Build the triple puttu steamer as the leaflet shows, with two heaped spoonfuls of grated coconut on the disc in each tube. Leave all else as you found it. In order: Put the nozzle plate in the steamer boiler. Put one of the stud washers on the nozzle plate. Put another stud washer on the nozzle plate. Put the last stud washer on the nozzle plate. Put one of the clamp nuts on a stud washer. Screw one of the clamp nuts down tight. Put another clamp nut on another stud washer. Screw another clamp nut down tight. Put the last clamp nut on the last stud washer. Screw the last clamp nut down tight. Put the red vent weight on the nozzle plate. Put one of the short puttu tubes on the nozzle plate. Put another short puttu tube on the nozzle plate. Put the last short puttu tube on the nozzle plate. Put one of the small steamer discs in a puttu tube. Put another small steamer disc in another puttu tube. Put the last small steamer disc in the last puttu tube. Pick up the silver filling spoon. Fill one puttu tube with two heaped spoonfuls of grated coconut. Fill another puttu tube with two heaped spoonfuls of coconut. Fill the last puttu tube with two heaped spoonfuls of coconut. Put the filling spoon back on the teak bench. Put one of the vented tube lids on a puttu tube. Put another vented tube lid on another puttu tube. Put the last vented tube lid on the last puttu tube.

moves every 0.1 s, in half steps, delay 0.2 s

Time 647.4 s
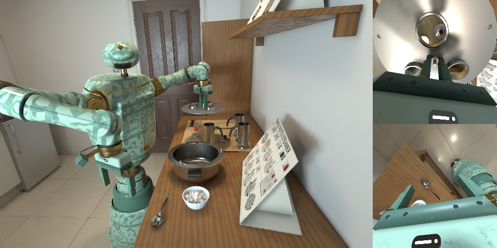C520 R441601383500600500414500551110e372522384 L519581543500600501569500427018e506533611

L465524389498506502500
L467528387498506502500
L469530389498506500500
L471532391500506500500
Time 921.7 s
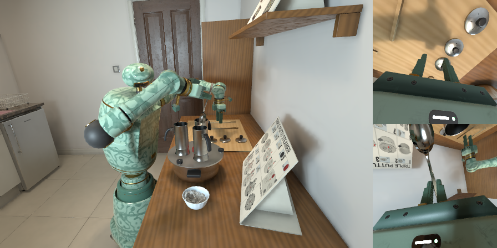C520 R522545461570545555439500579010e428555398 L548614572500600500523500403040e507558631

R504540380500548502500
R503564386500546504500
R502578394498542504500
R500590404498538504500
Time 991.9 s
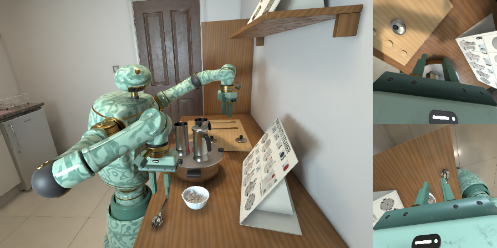C520 R475602378499600491401500515030e412571358 L553586513500600500543500410040e514543573

L565570587500492498500
L563572585500492498500
L560576581500490498500
L558582579500490500500
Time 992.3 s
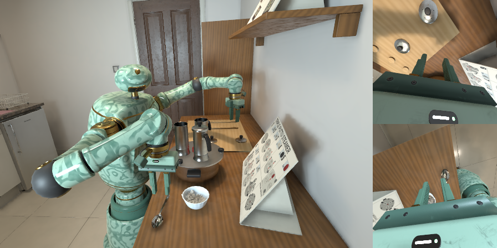C520 R475602378499600491401500515030e412571358 L569604535500600499550500413040e514552582

L553588570500492500500
L544588558500492498500
L527570538500494498500
L515548519500496498500
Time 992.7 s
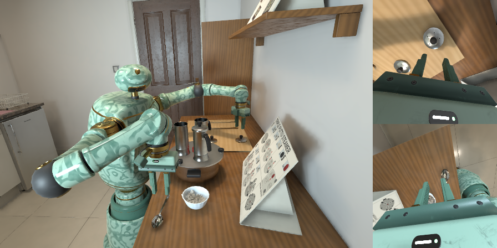C520 R475602378498600491401500515030e412571358 L579622549500600500555500417040e516563584

L507526507
L504512502
hold
L500500500
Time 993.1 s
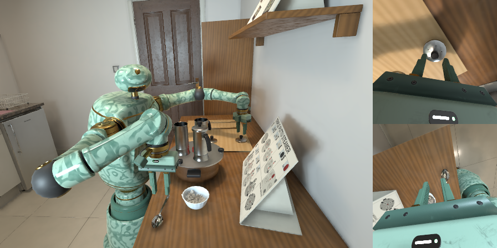C520 R475602378498600491401500515030e413571358 L580628551500600500556500417040e516567584

hold
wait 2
L498516502
L498532502
L498536502
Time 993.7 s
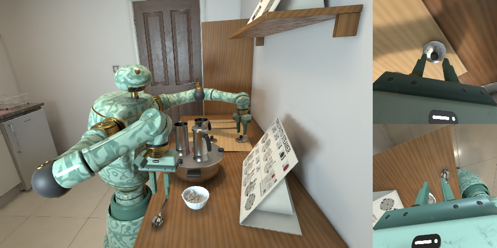C520 R475602378498600491401500515030e413571358 L580630551500600500556500417040e516567584

L498528500
L498518500
L500508500
hold
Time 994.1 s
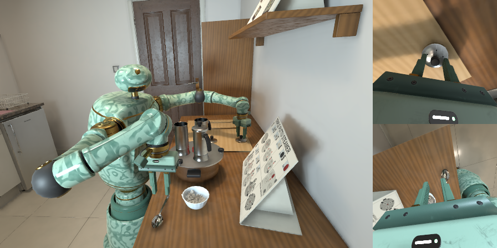C520 R475602378498600491401500515030e413571358 L580635551500600500556500417040e517571584

hold
L498500500500500500460
hold
hold
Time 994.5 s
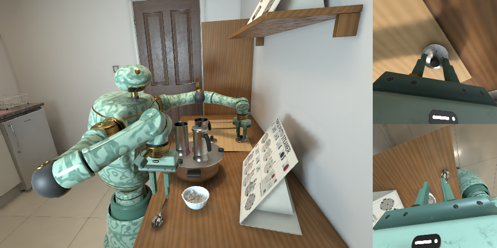C520 R475602378498600491401500515030e413571358 L580636551500600500556500417021e517571584

hold
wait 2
L500482502
L498462500
L494432496
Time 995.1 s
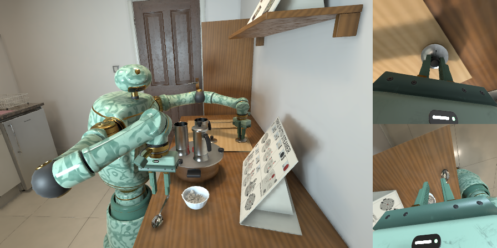C520 R475602378498600491401500515030e413571358 L580634551500600500556500417020e517570584

L487406491
L477386482
L468376473
L455378462
